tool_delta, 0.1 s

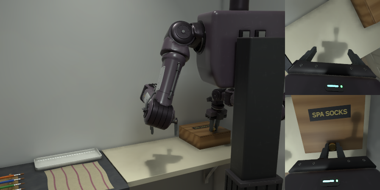R 394 504 1508, -8 98 18, 91 0 41, 23. L 103 464 1348, 6 95 32, 98 0 -18, 106. Base. Camera 601, 0 20 98, 100 1 0

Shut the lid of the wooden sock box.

R499500501500500500524 L500500501 B500500500
